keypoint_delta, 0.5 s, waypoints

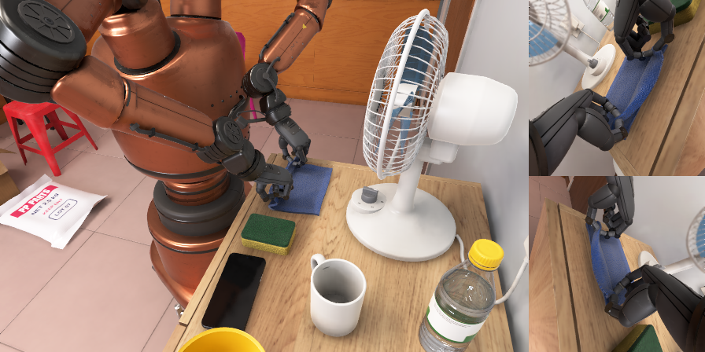R -3 529 569, 0 100 -1, 96 0 28, 0, tips 15 32 90, 16 45 91, 6 37 52, -8 36 47. L 43 527 690, 1 100 0, -76 0 65, 0, tips 13 -32 90, 16 -45 92, 5 -37 52, -8 -36 47. Camera 543, -4 63 78, 100 6 0

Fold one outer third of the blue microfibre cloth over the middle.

R503503499t501505497i501495498m500500500r500500500 L505505499t504483489i504516488m500500500r500500500
